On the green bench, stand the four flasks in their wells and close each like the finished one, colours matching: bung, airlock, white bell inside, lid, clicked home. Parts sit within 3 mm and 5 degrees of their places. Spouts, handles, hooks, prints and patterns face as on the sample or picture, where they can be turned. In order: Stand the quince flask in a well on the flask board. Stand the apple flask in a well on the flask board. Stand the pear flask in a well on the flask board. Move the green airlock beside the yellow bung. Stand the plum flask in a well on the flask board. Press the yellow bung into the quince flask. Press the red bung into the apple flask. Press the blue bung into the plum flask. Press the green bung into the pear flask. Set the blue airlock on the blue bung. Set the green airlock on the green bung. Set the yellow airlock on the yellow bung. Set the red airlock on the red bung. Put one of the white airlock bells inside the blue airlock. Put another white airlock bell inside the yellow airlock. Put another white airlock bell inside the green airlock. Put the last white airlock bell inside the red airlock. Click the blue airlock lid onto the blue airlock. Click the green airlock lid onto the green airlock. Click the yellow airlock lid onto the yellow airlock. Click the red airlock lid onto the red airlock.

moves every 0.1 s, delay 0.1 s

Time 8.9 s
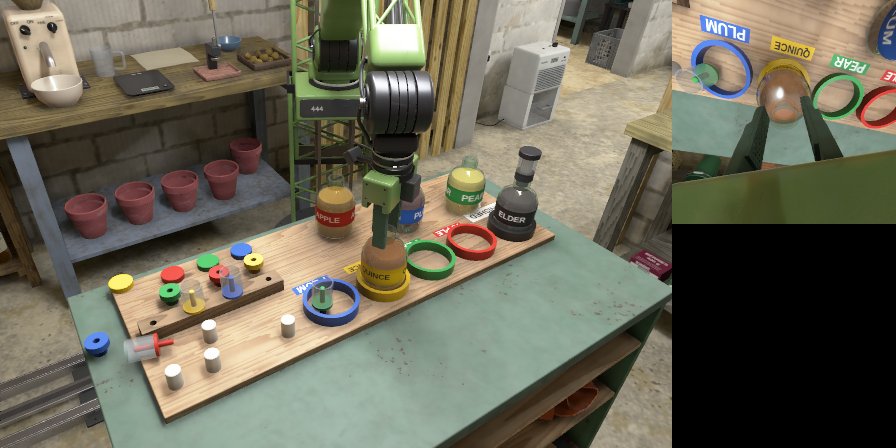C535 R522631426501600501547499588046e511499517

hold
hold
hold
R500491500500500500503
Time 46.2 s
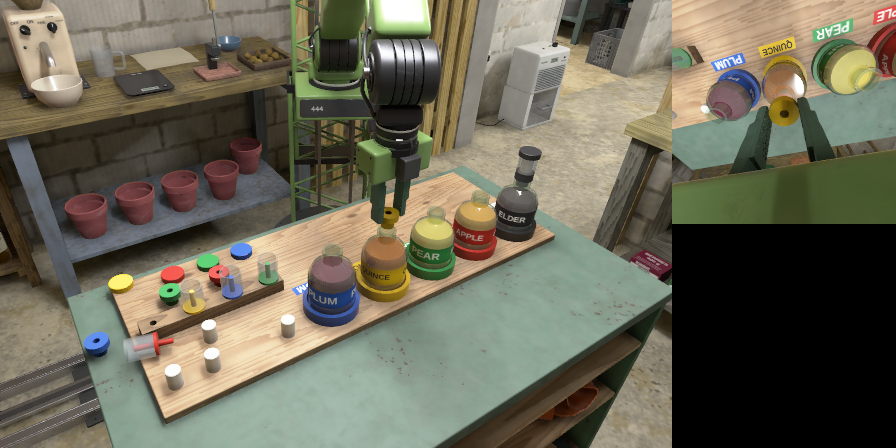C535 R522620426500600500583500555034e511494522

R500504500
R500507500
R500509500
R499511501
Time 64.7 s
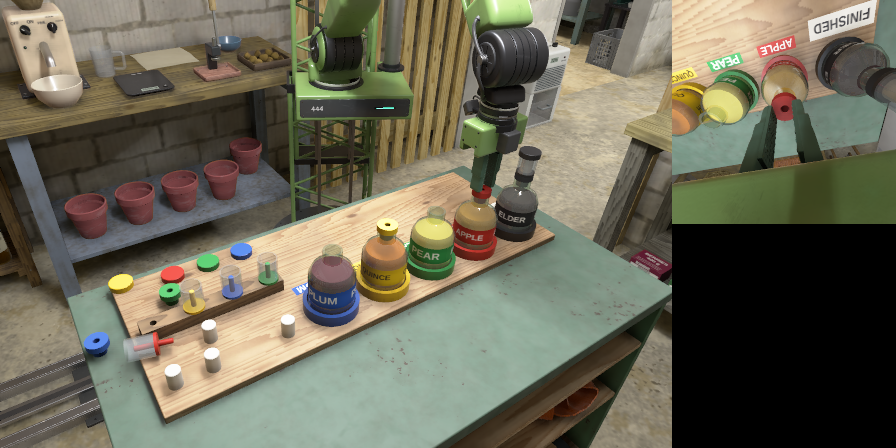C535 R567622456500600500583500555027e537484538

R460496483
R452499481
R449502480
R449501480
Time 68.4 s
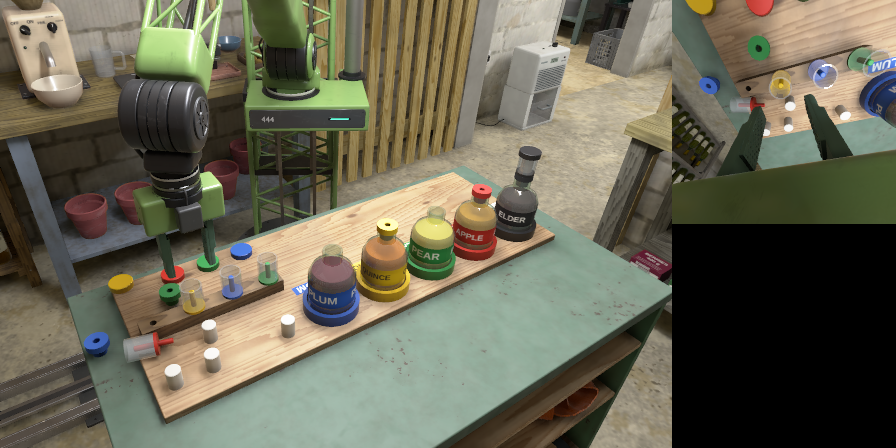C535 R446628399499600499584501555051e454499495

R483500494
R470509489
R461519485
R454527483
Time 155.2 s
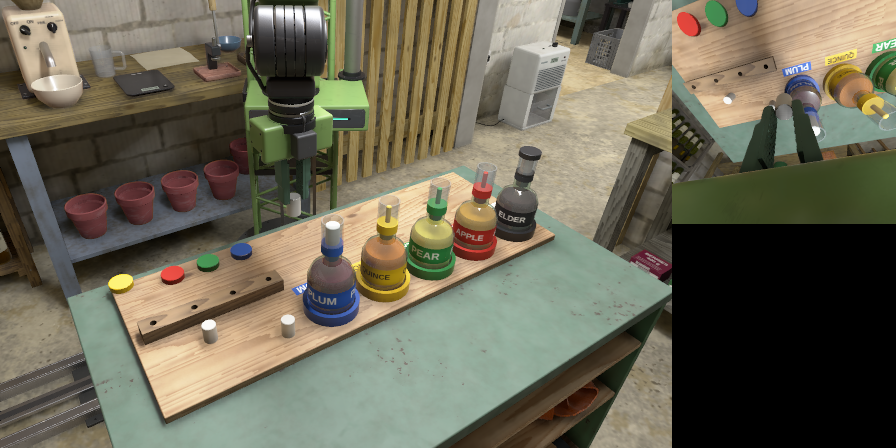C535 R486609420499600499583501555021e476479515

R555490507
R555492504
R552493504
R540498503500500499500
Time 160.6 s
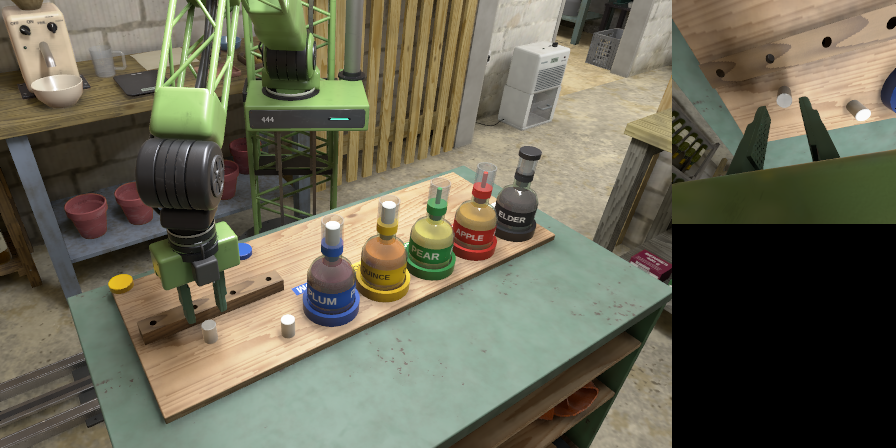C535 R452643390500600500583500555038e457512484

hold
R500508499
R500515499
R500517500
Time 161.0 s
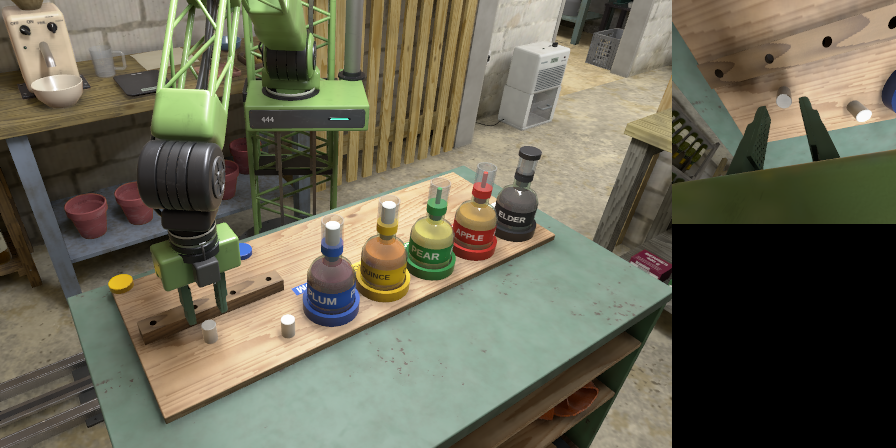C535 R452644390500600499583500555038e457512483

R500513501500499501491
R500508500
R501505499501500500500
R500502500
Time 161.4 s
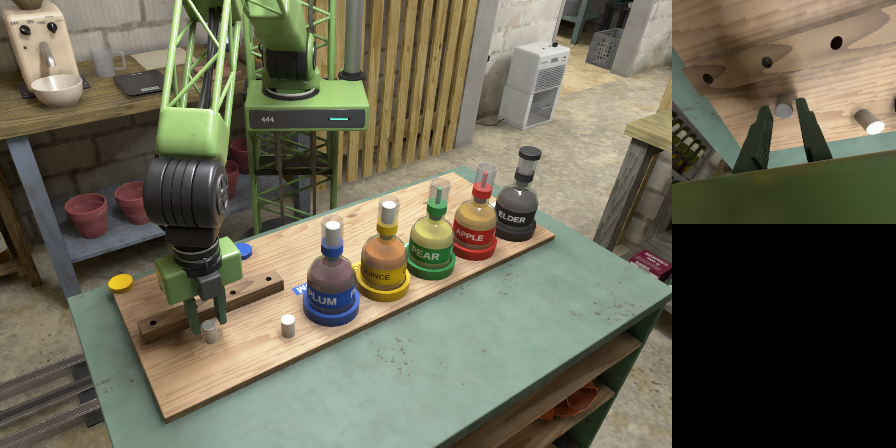C535 R452650390499600500583501556029e457515481

hold
R500500500500500500471
R500499500
hold
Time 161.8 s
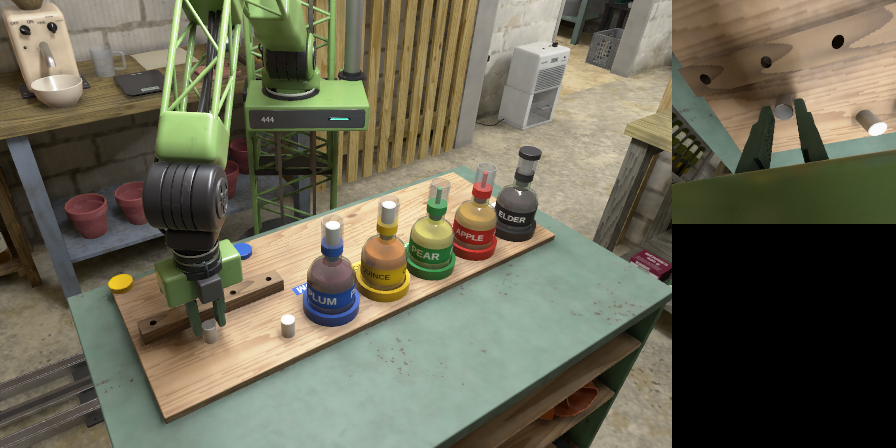C535 R452651390500600500583500556022e457516481

hold
hold
hold
R500493500
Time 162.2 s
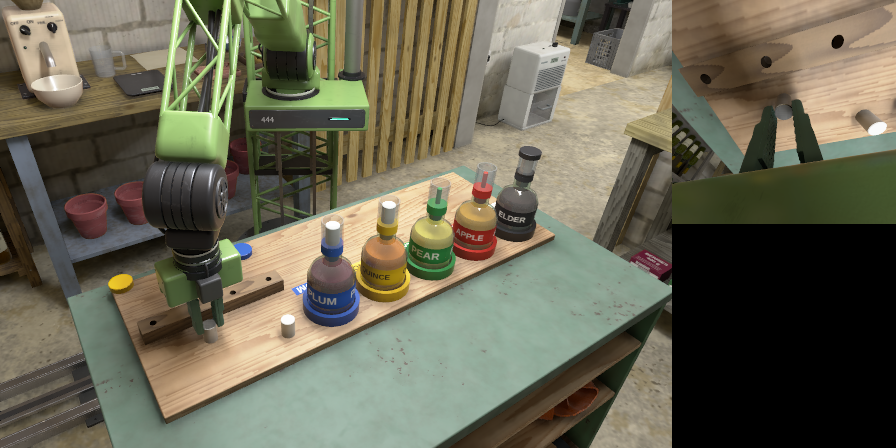C535 R452651390500600500583500556021e457516481

R500485500
R501473501
R503465502
R510461507
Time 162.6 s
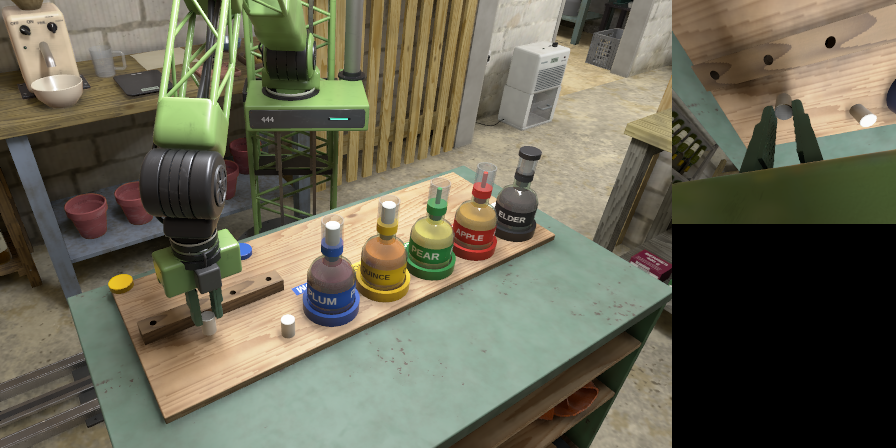C535 R452644390500600500583500556021e457513483

R518461513
R529470521
R536479527
R541484529
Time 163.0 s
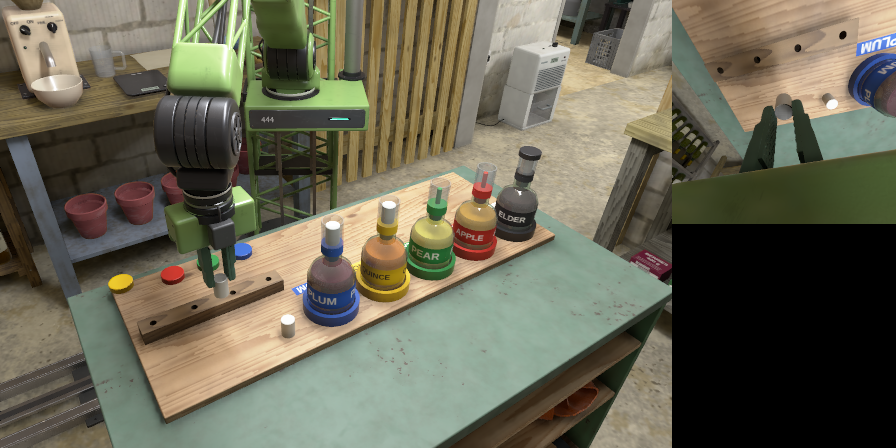C535 R460629396500600500583500556021e462501492

R541484530
R541484531
R541484531
R541484530
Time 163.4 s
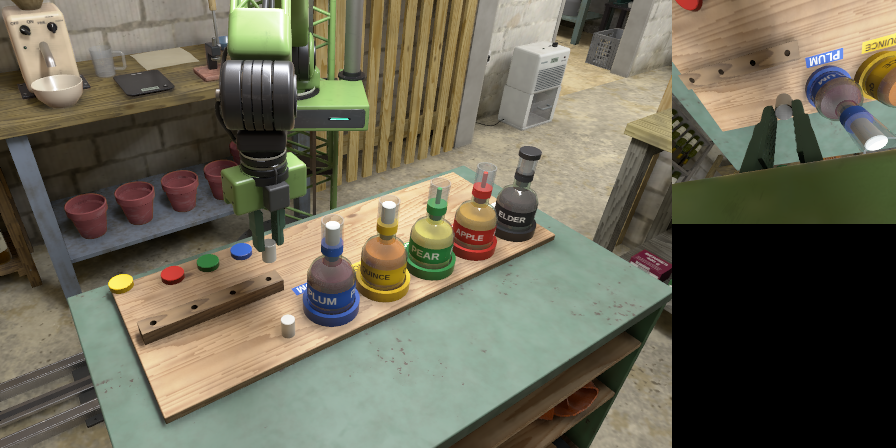C535 R477622409499600500583501556021e472491502

R542484530
R542484530
R542484530
R542484530
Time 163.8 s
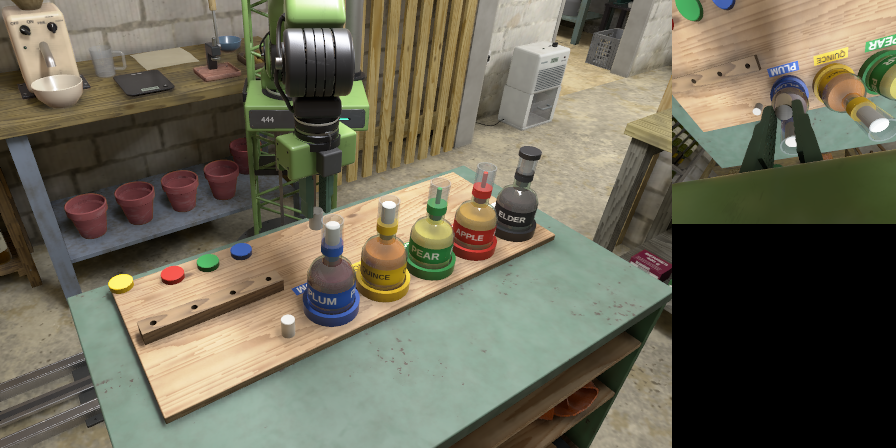C535 R495615422499600500583501556021e481482513

R542484529
R543484528
R545485526
R547486522
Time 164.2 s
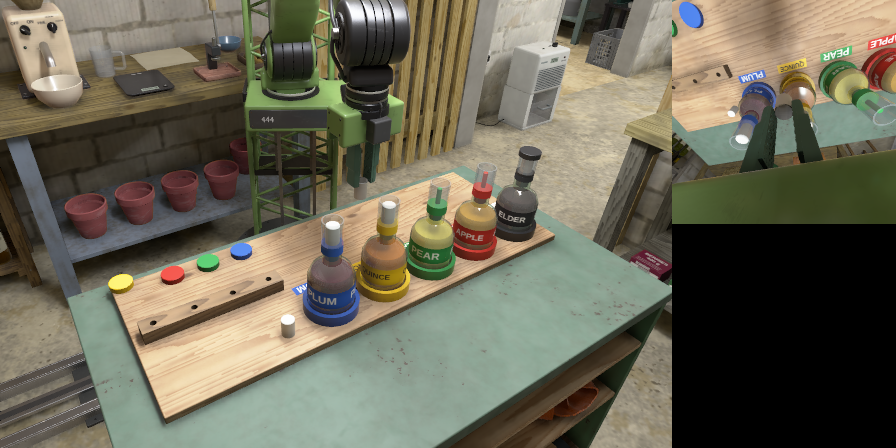C535 R513608434499600500583500556021e490475523

R548487517
R549490508
R548494500
R537502497
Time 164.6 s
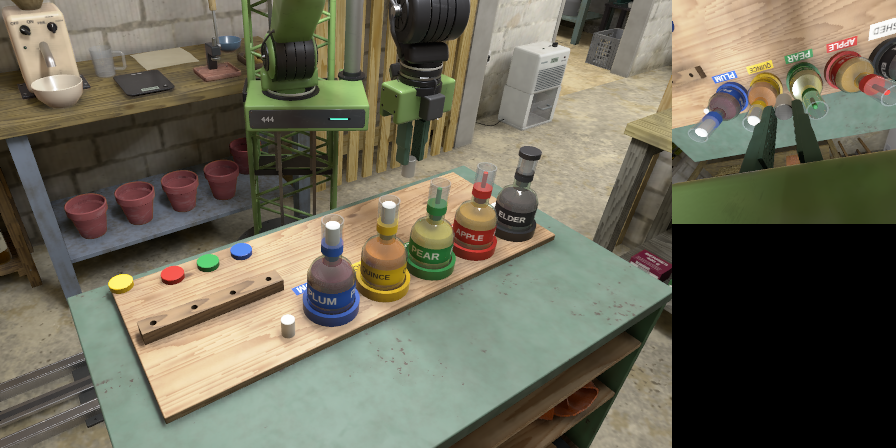C535 R533603442499600500583501556021e500473530

R524505497
R511504498
hold
hold
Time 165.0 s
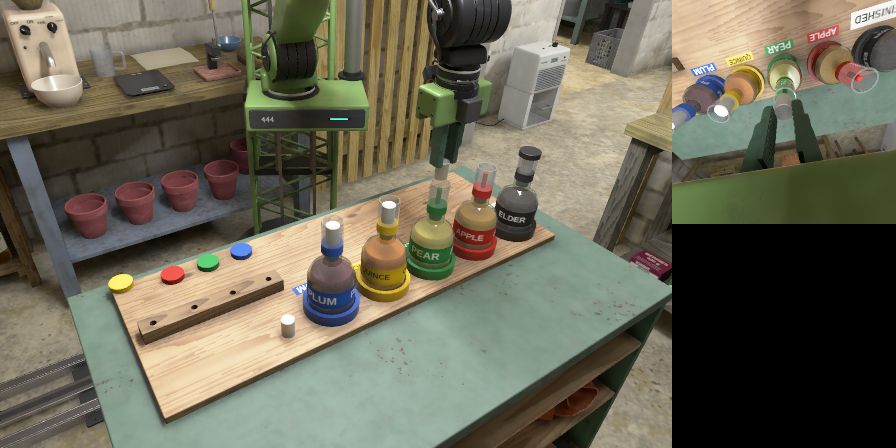C535 R545604441499600501583500556021e506475528

hold
R500503500
R500505500501501499500
R501506500
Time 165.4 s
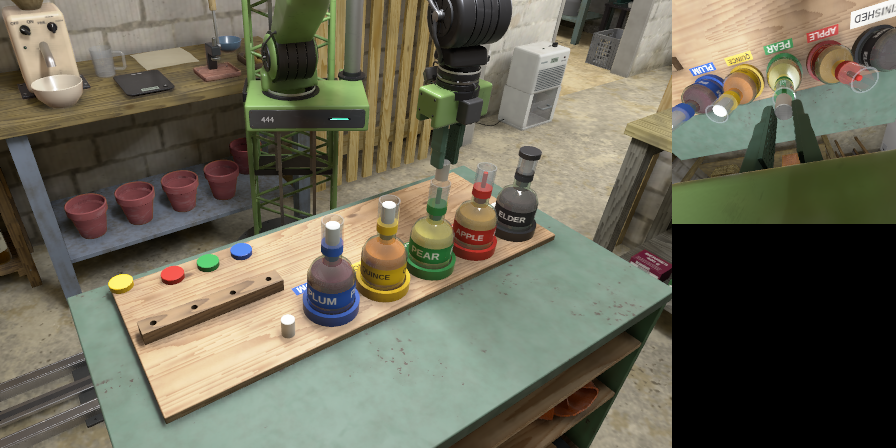C535 R545604441500600500583500556021e506476528

R500507500500500500500
R500509500
R500511500
R500513500
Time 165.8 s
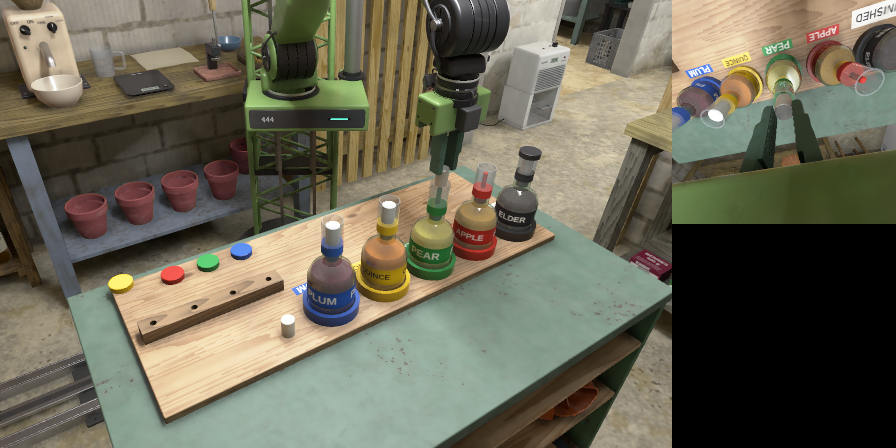C535 R545607441500600501583499555021e507477526

R500512501
R500508500
hold
hold
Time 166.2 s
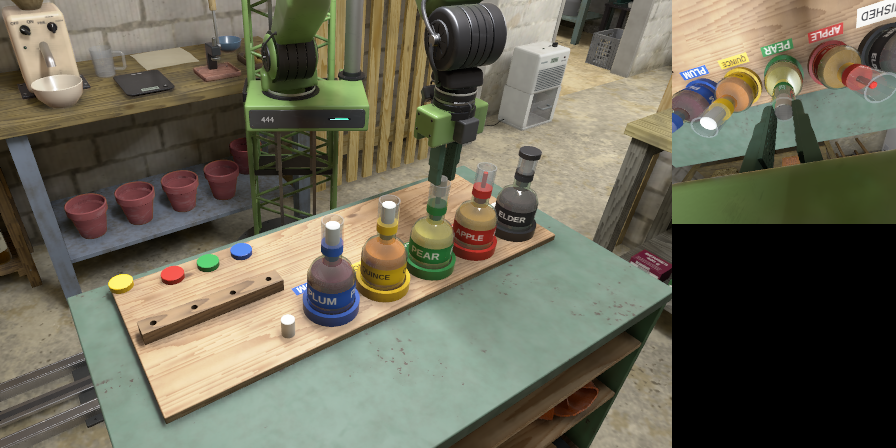C535 R545612441500600501583499555021e508479524

hold
R500500500500500500510
R500500500500500500507
hold
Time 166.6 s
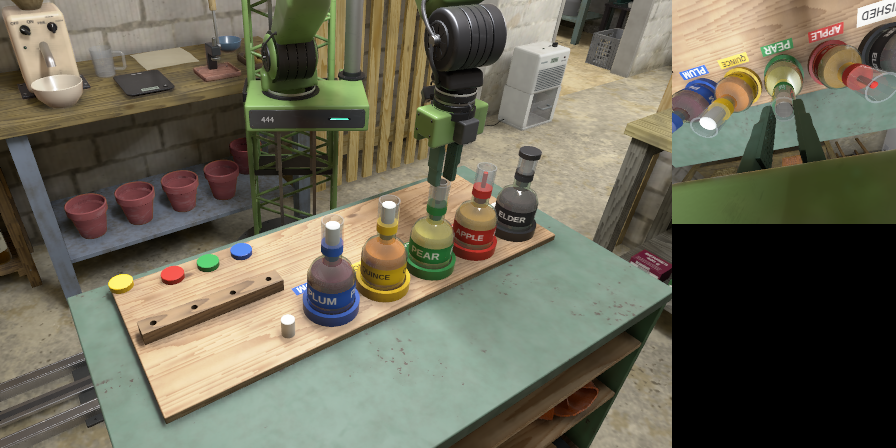C535 R545612441500600501583499555029e508479524

hold
hold
hold
R499490499
R496482495500499500500
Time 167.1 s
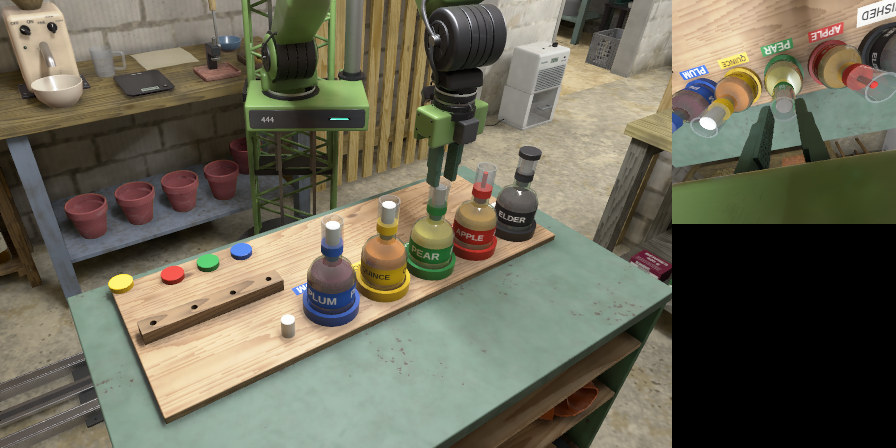C535 R545612441500600501583499555028e508479524

R488481484
R480489471500498500510
R473498462500497500500
R471504459500497500500
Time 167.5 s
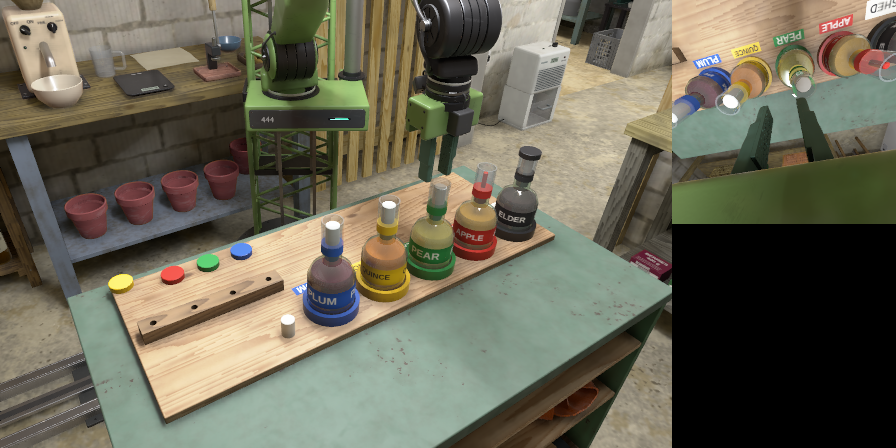C535 R539605432500600501582499557037e504478523

R470508457500497500500
R469509457499497500500
R469509458499498500500
R469509457499498500500
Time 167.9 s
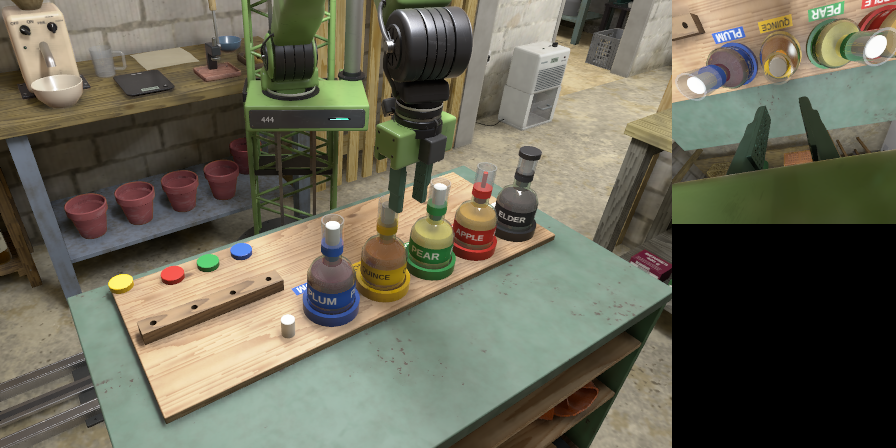C535 R526608414500600501579499561038e498486511

R469509457500497500500
R469509457500497500500
R470510457499497500500
R470510457499497500500
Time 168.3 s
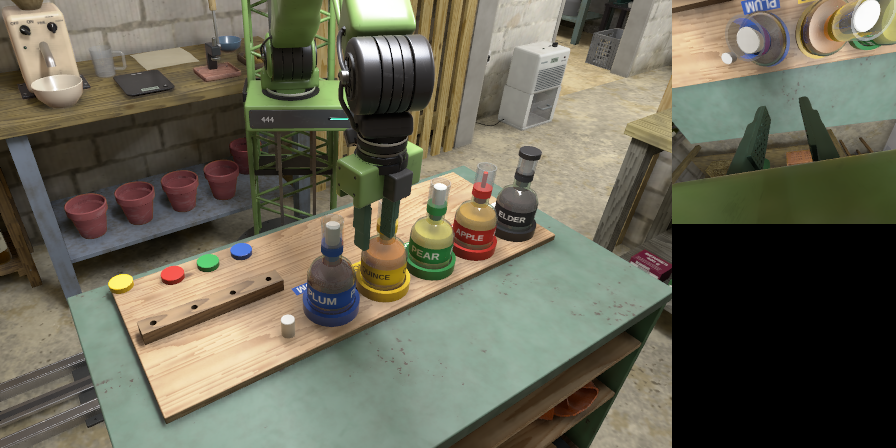C535 R513612395500600501577499564038e492497498

R469509458499497500500
R469509457499497500500
R470509457499497500500
R470509457500497501500
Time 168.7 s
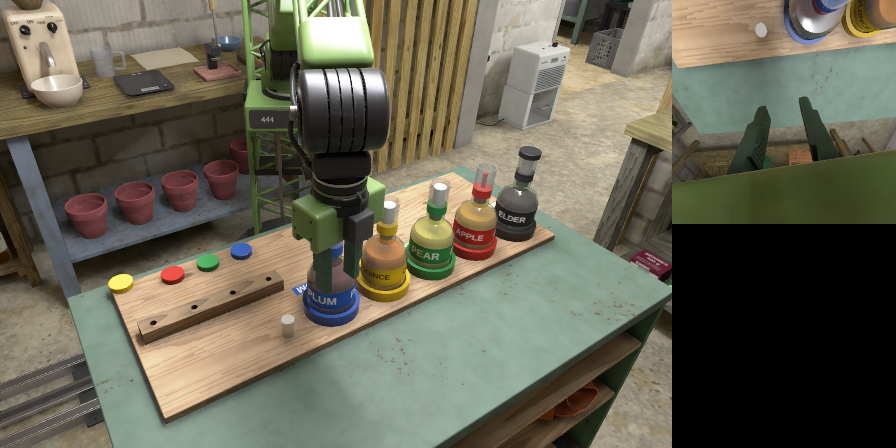C535 R500616377501600500574499568038e485511486

R470510457500497501500
R470510457499498500500
R470509458499498500500
R472509461499497500500
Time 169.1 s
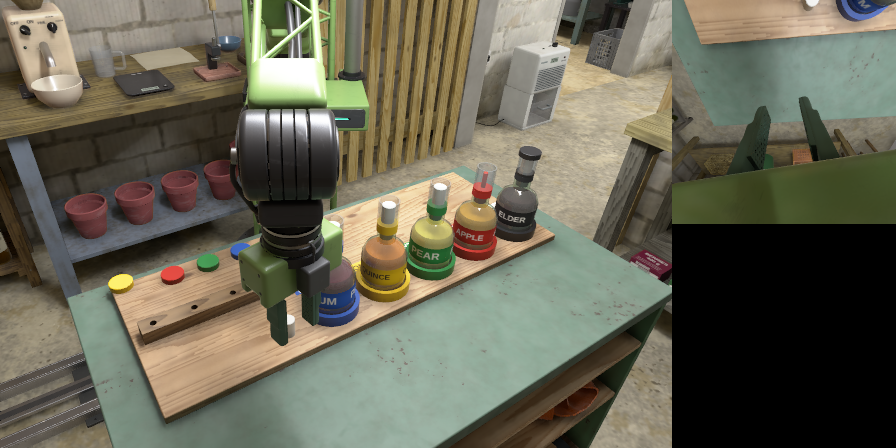C535 R487620359500600501571499570038e478531473

R479510470
R486509480
R494505491
R498503497
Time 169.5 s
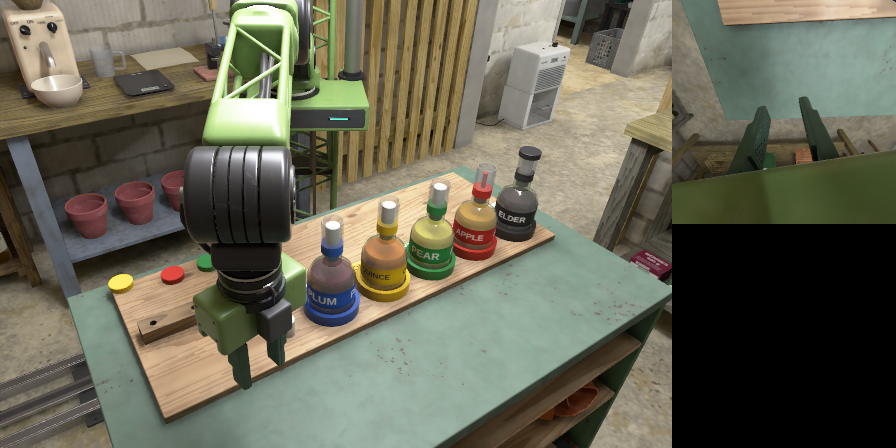C535 R479623347500600500569500572038e473551463

hold
hold
hold
hold
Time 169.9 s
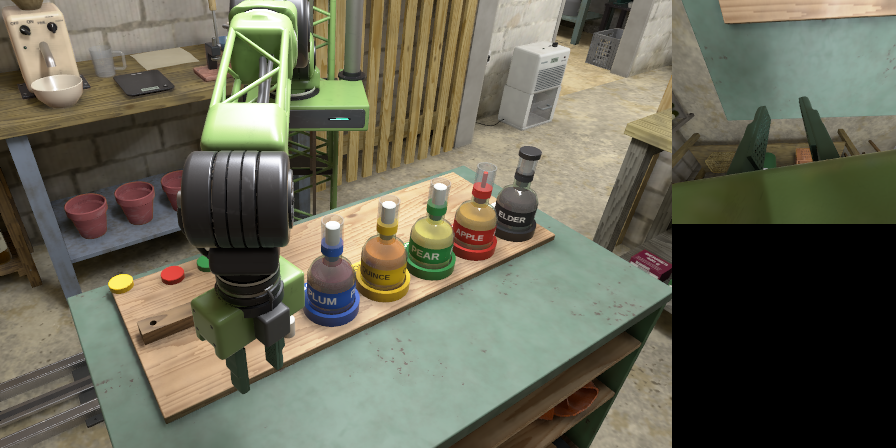C535 R479624347500600500569500572038e473552462

B499503499
B495510496
B489519492
R500499500 B483529487
B478538483
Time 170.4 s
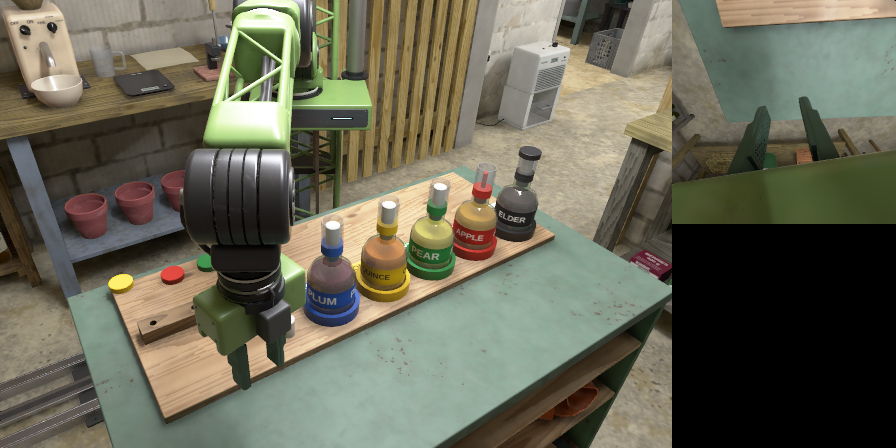C535 R479624349500600500570500571038e474552465

B474546480
B470551477
B466554475
B463555474
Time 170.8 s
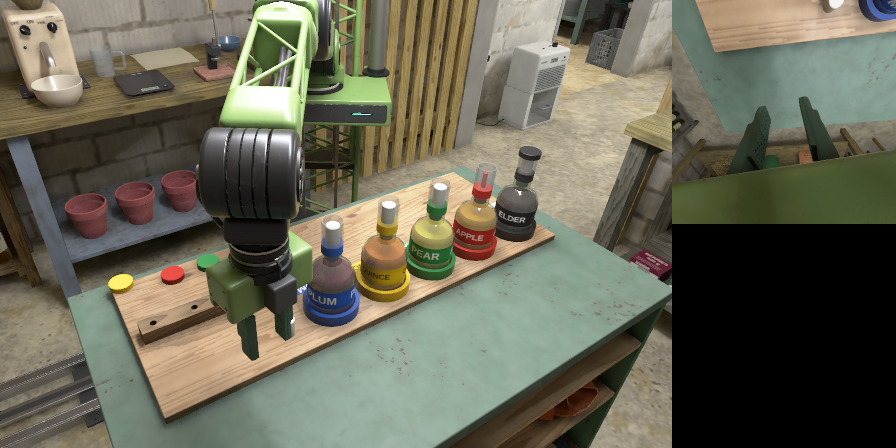C535 R481624360500600500574500567038e482553476

B462555474
B462554475
B464550476
B466545479
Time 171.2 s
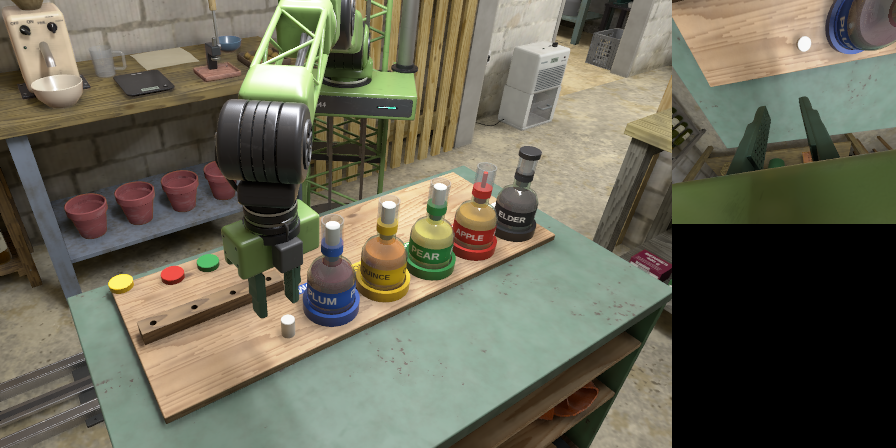C535 R482624378500600500579500561038e492553493

B470538481
B475530485
B481522489
B488513493
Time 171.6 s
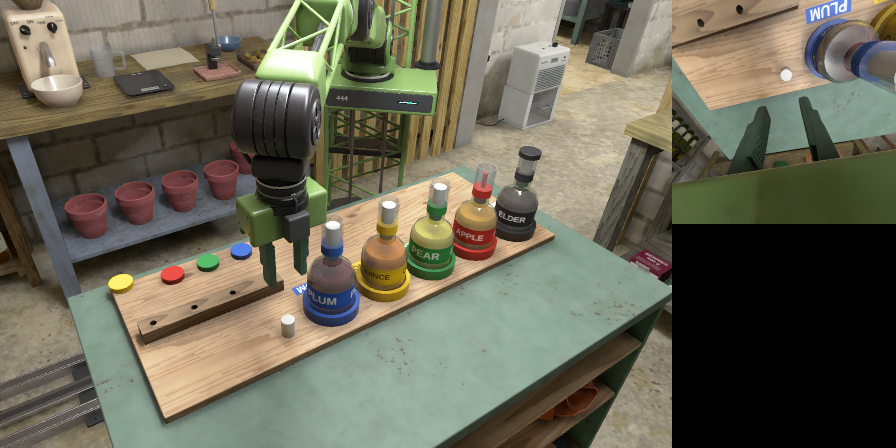C535 R483624391500600500583500556038e500553506

hold
hold
hold
hold
